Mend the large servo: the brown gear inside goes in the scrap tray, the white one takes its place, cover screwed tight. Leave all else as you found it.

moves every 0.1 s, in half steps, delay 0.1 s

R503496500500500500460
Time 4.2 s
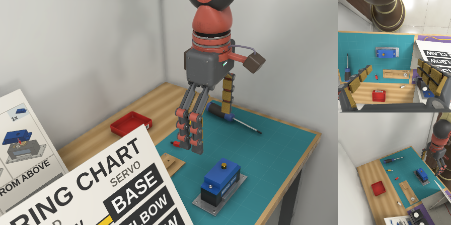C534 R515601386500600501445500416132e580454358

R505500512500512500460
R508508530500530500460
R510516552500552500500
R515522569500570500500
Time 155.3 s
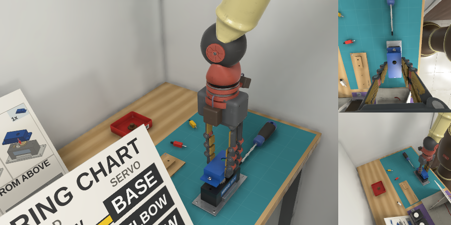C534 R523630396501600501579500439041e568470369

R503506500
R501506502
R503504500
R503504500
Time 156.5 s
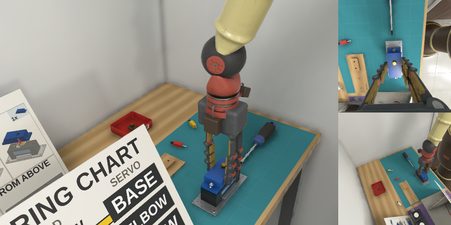C534 R523635396501600501579500439041e565473371

hold
R501500504
R500502506
R498500504
R496500501
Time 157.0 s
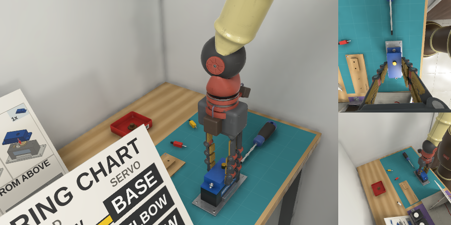C534 R523635396501600501579499439041e565474371

R499500496
R503500495
R506500498
R507500502
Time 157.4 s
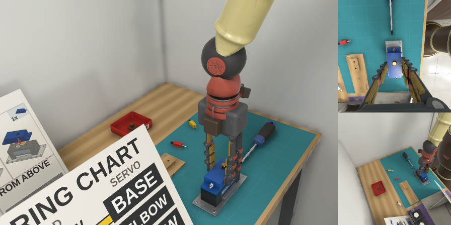C534 R523635395501600501579500439041e565473371

R505500503
R503500503498500501515
R501500502498500501513
hold
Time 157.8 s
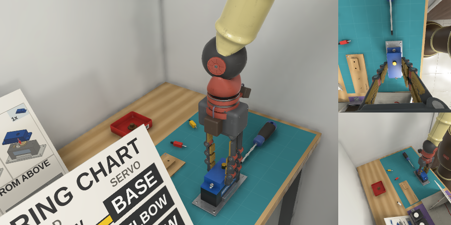C534 R523635396501600501579500439041e565473371

hold
hold
hold
hold
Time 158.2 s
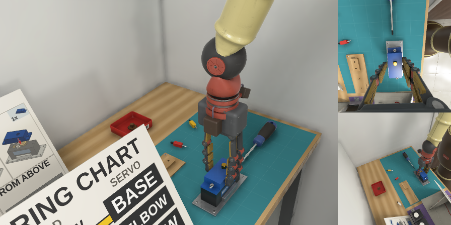C534 R523636396500600501579500439052e565474372

hold
R503496500
hold
hold
R503498500500500500460
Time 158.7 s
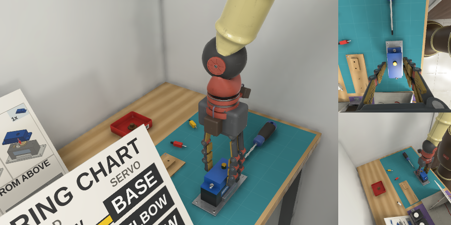C534 R523636396500600501579500439054e565474372

R503496500500500500460
R503496500500500500460
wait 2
R503498500500500500460
R503498500500500500460
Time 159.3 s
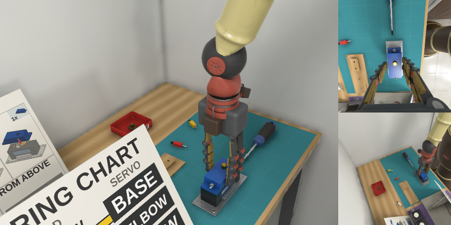C534 R523636396501600501579500439045e565474372

R501498502500500500490
R501498502500500500490
R501498502500500500490
hold
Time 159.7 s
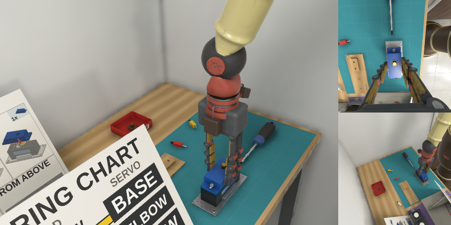C534 R523636396501600501579500439041e565474372

R503498500501498502500
R503498500501496502500
R503498500500496500500
R503498500500496500500
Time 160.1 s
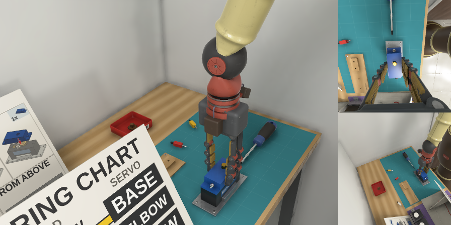C534 R523636396501600501580500440041e565474371

hold
hold
hold
R500498500500502500500
R500498500500504500515
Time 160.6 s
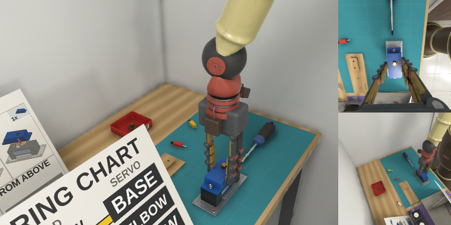C534 R523636396501600501580500440041e565474372

R501498502501502502513
hold
hold
R501498502500500500500
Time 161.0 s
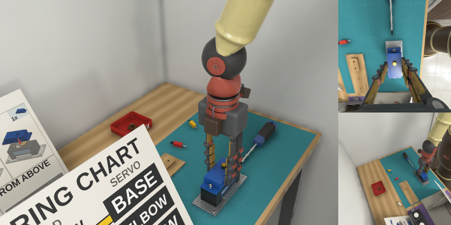C534 R523636396501600501579500439041e565474371

hold
hold
R504496499
hold
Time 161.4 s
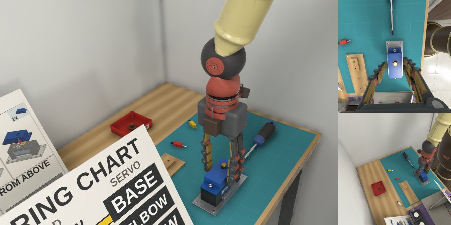C534 R523636396501600501579500439054e565474372

hold
hold
R503476500500500500496
R505458506
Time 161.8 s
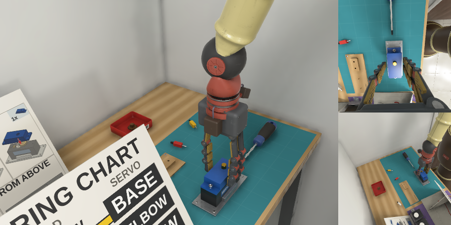C534 R523636396501600501579500439054e565474371

R522452526
R543464550
R557484572498502501500
R567502584
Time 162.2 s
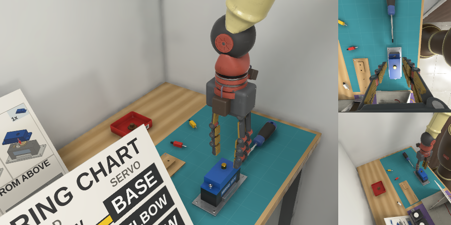C534 R529627403500600501579500439050e572468372

R570510587
R570512587
R569512583
R568512579502500499500
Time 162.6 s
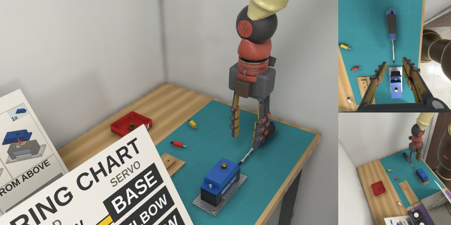C534 R544630422500600500579500439050e579469383

R560508573
R553508565502500499500
R545508556
R539506548
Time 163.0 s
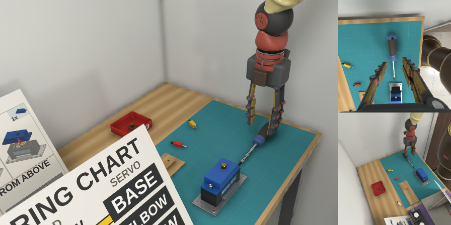C534 R556632437500600499579500439050e585472393

R531504536
R524500527
R513498515
R505498503500500500500
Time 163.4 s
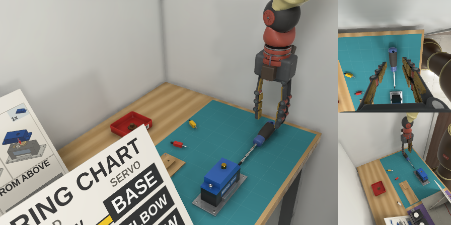C534 R562633445500600500579500439050e589474398

hold
hold
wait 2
R499496496
R499496493
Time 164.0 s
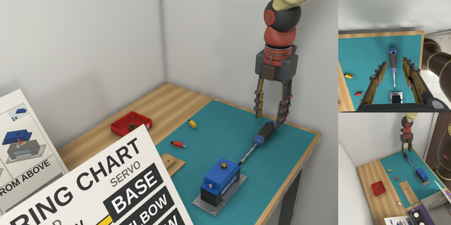C534 R563633446500600499579500439050e589474399

hold
hold
hold
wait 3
R497514505
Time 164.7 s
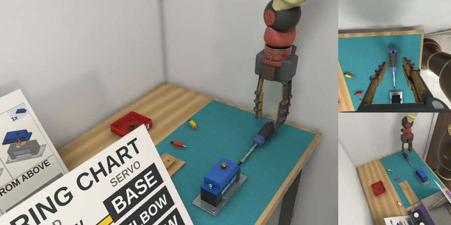C534 R562633445500600499579500439050e589474399

R496532511
R497546508
R500548503
R502542499
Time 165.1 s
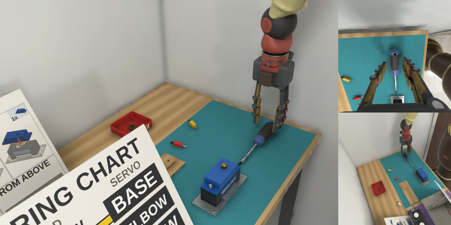C534 R562640447500600499579499439050e587479403

R502532496
R502516496
R500502497
hold
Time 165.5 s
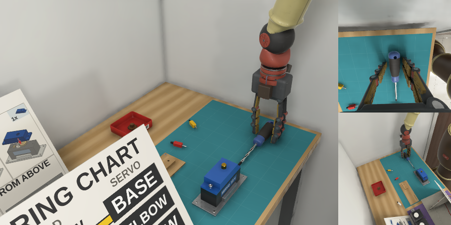C534 R562648447500600499579499439050e585485406

R500496497503500500460
R500496497501500502460
R500496497500500500460
R500496500
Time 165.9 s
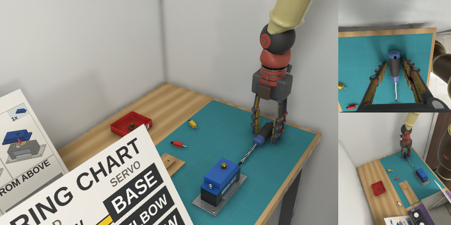C534 R562648447500600500579500439050e585485406

hold
R500496497500500500460
R500496497500500500464
hold
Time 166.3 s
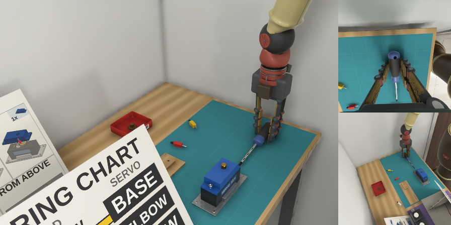C534 R562648447500600500579500439033e585485406

hold
hold
hold
hold
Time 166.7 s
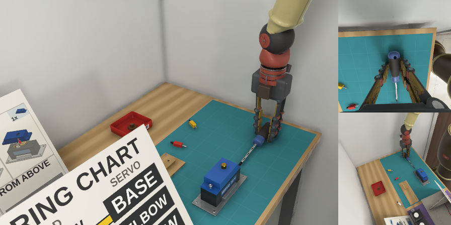C534 R561648447500600500579500439032e585485406

R502480499
R502462499
R500444497
R499438490
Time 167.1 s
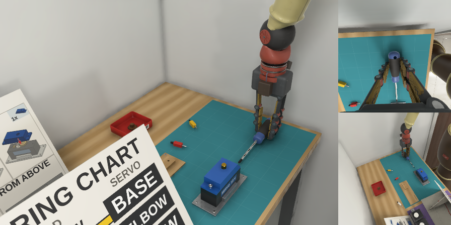C534 R561644447500600500579500439032e586482405

R494444484
R489458475
R485474473
R485486473
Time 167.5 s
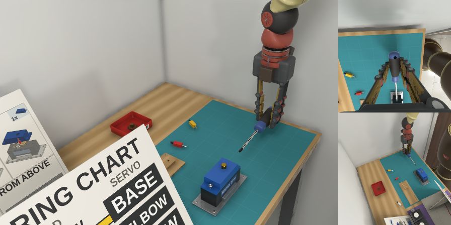C534 R560633444500600500579500439032e588474398

R493494482
hold
hold
hold
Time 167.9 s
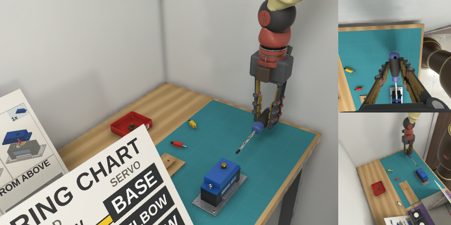C534 R558632441500600500579500439032e587473395

hold
R500496497
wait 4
R496500493509500492500
R492502488519500486500
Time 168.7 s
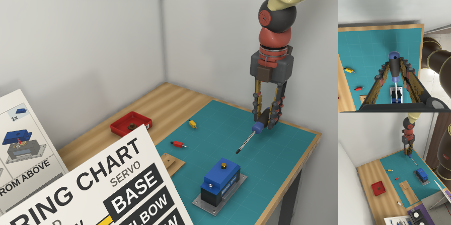C534 R558632441500600500579500439032e587473395

R488502484524500482500
R488502484524500482500
R490500488524500482500
R491502489523500483506
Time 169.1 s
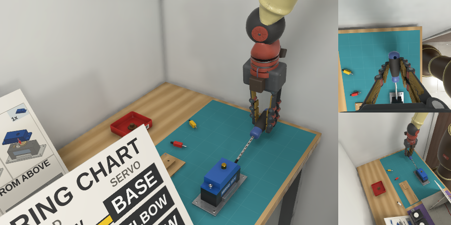C534 R556633438512598515579500438032e581474389

R491508487515500490500
R490514485507500496500
R492510491
R499502496
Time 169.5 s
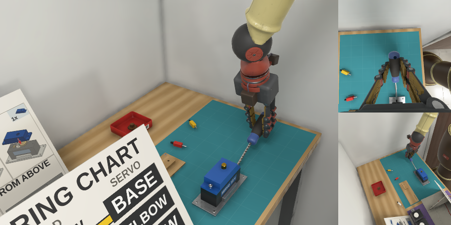C534 R553635436520595526579500438033e576478383

R496490490497500503500
R491476484494500505500
R486462478491500508500
R482454470487500509500
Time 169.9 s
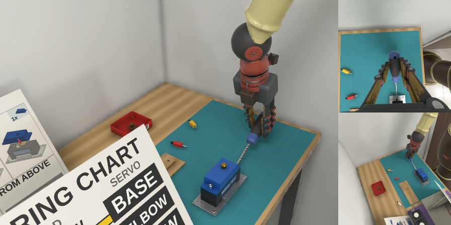C534 R553633435519595525579500438033e577476382

R476450463485500510500
R472448458484500512500
R468450451482498513500
R464454446482498513500
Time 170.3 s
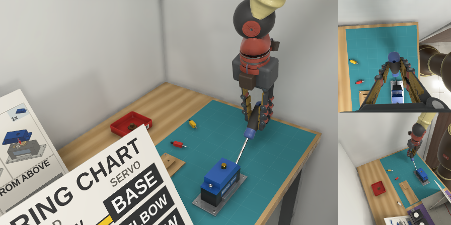C534 R548623429512598516579501438032e581467378

R463462442482500513500
R461470439481500514500
R461482439484500512500
R463490445488500508500
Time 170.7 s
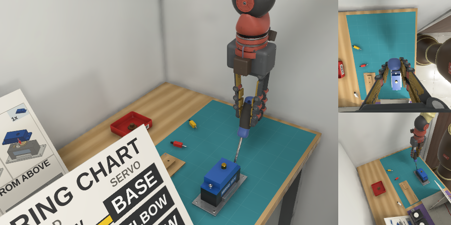C534 R540613419503600505579501439032e585460373

R470496452
R475502461
R485504473
R494504484
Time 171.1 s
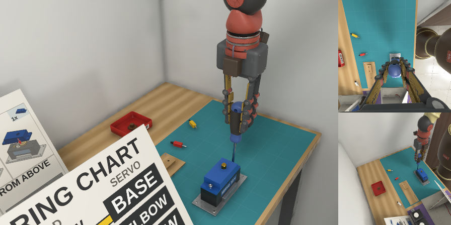C534 R533610409500600501579500439032e584459369

R501504492498500501490
hold
hold
hold
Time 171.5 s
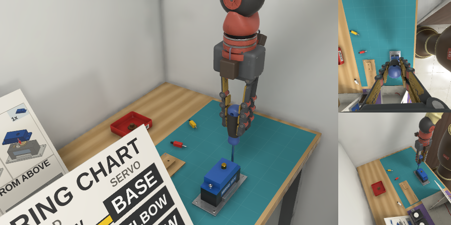C534 R531610407500600501579501439031e583459368

hold
hold
hold
hold
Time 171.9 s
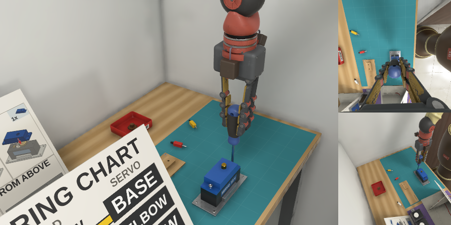C534 R531610407500600501579501439031e583459368

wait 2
R508488503
R512472508497498500500
R509464508498488501500
R507468505500472500500
